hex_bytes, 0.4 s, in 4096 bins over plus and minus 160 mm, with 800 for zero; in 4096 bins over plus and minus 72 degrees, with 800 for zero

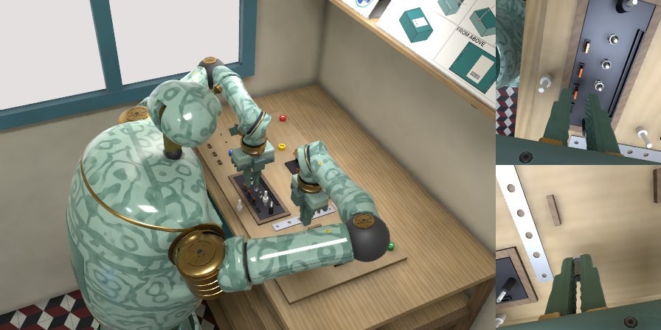R 178 986 923, 0 100 -1, 42 -1 -91, 6. L 36 985 1065, 0 100 1, 91 0 41, 16. Base. Camera 1080, 2 65 76, 100 -2 0

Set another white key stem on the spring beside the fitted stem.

71936B75C800800800FFFC6F7D17B28087F0801DB3800800800
